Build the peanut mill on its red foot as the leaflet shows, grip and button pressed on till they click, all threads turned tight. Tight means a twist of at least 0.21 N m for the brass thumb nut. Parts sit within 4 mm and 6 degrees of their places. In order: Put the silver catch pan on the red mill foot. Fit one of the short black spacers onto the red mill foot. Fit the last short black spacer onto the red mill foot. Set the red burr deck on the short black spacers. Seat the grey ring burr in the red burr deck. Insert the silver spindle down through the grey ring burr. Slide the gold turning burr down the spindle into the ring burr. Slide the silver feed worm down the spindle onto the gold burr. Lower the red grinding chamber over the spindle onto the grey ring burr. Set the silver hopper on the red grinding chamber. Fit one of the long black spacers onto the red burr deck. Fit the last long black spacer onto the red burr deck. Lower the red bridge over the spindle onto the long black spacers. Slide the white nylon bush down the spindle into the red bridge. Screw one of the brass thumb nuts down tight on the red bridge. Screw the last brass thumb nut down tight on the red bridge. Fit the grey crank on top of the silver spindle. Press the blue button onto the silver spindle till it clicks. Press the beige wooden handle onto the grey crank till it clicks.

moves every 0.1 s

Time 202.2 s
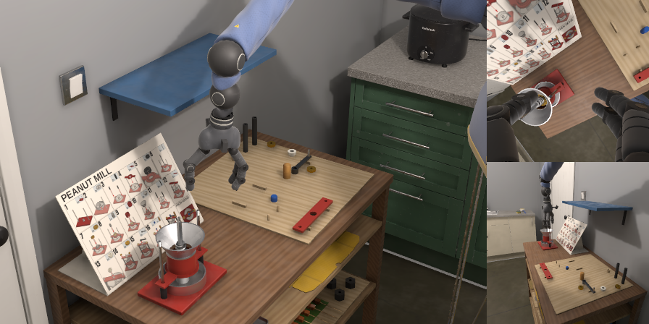C530 R481768682486599502594513531097t500435677i515556678m485555678e545640764

R540517547502511510500t500509500i500488500m500488500
R540517548503510510500t500509500i500488500m500488500
R539517548503510511500t500509500i500488500m500488500
R538517550503511511500t500509500i500488500m500488500e539516542
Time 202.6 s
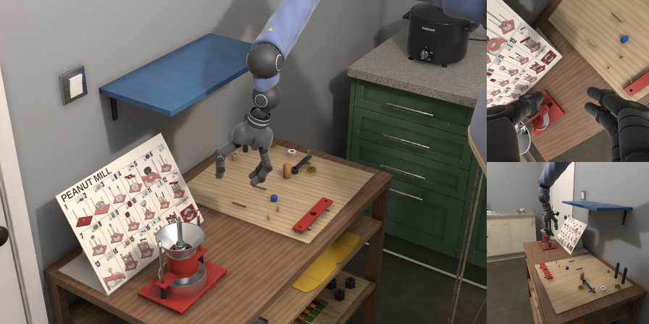C530 R497776704470595509595528516072t500446677i515542678m485540678e561645785

R537516550503511511500t500511500i500488500m500488500e540515539
R536516551504511511500t500512500i500487500m500488500e540515536
R535517552504511511500t500512500i500494500m500495500e544517535
R532514552504511511500t500512500i500494500m500495500e546515533
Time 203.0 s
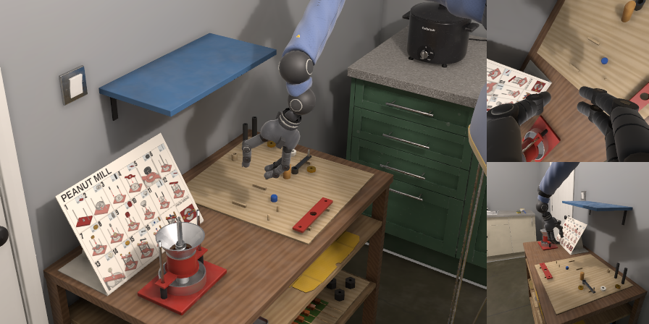C530 R512784728457588519590544502046t500459677i515528678m485527678e578651801

R532516553504511510500t500512500m500498500e550518532
R529514555503512510500t500502499i500497499m500497499e555515532
R527513556503512510500t500504499i500495499m500495499e558513529
R524512557502512508500i500499500m500499500e560510528
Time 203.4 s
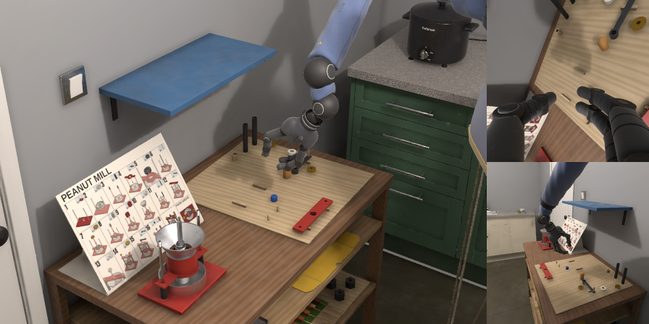C530 R524790753449580531582557489034t500468676i515525678m485524678e601658815

R521511559500512507500t500507499i500497499m500497499e564505527
R517510561498512506500t500510498i500494499m500495499e563501522
R512508561495512505500t500499500i500501500m500501500e560499518
R504504563491513503500t500499501i500503501m500503501e554497514
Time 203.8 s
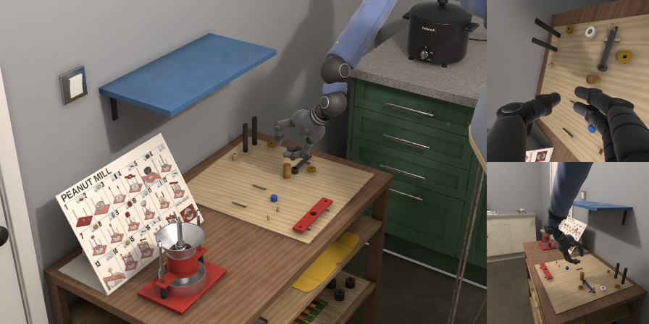C530 R531796780449577538573563472022t500476675i515521677m485521677e626659825

R497501564488513501500
R489499562485514499500
R481496560482514497500
R473493554480514494500m500501500
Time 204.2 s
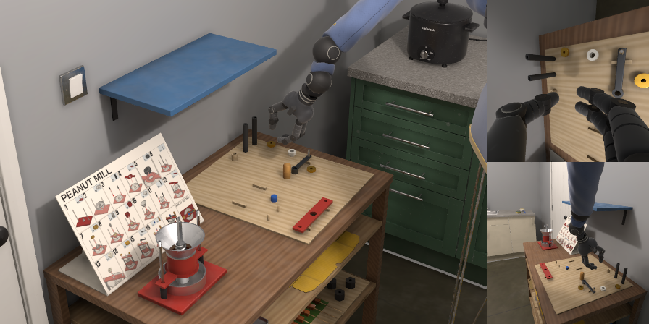C530 R526797808457585530565552444029t500473676i515525678m485525678e640657828

R468492548479513492500
R463491540479513491500
R461491533481513490500
R461492526483512489500
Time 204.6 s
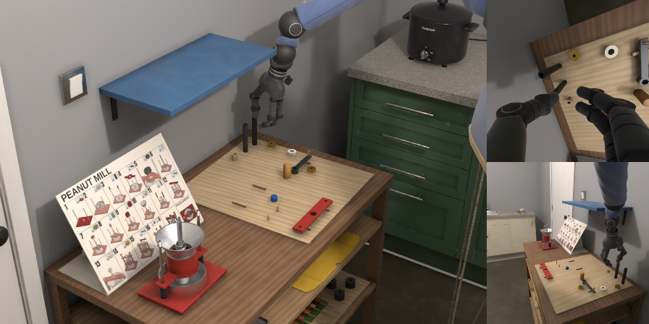C530 R510794827474596508556522420030t500473676i515525678m485525678e626655825

R464494519485511490500
R473500511489508493500
R484505505494505496500
R494503501
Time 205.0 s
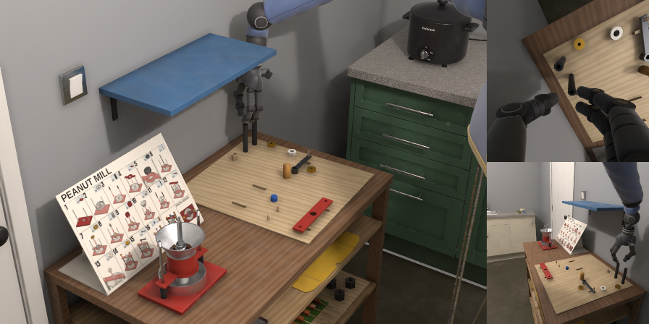C530 R497795833486599493547500412030t500473676i515525678m485525678e606658817

R500499499500501500500
R502498499
hold
R501500498
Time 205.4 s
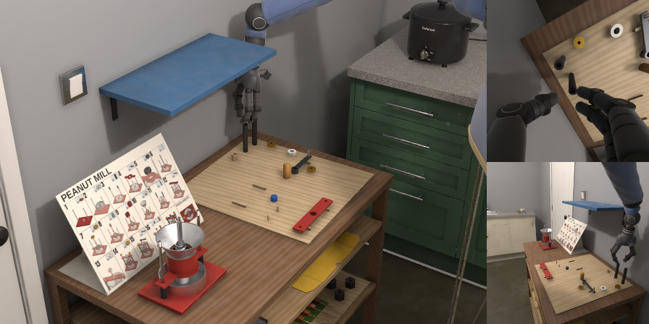C530 R497795833486599493546500411030t500473676i515525678m485525678e605658817

R502508496
R504517494
R504519495
R502516497
